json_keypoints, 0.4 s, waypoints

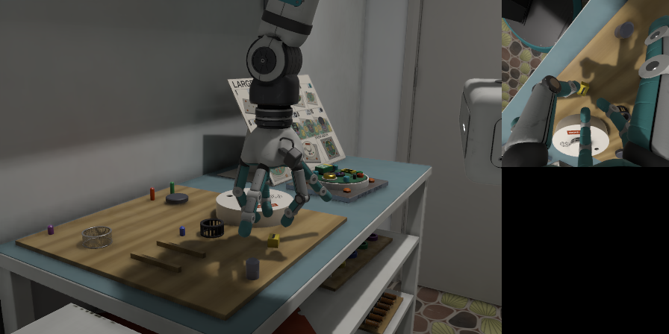R 437 -34 68, 0 0 -100, 95 -30 0, 39, tips 0 -27 147, 113 -36 129, 16 23 147, -17 23 146, -111 -36 131. Base. Camera 187 655 326, 38 -90 -23, -92 -39 0
{"arm": {"points": [436.8, -34.2, 187.7, 408.3, -25.4, 67.7, 464.9, -43.2, 67.7], "thumb": [0.0, -26.9, 146.6], "index": [112.7, -36.3, 129.1], "middle": [16.1, 22.6, 146.6], "ring": [-16.6, 23.0, 146.3], "little": [-111.4, -36.2, 130.6]}, "base": [0.0, 0.0, 0.000]}

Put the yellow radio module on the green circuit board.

{"arm": {"points": [438.4, -41.8, 182.1, 411.7, -43.6, 62.1, 465.0, -40.1, 62.1], "thumb": [0.0, -24.0, 146.5], "index": [112.7, -37.3, 129.1], "middle": [14.2, 19.4, 146.3], "ring": [-14.4, 20.2, 146.1], "little": [-112.4, -36.2, 128.6]}}
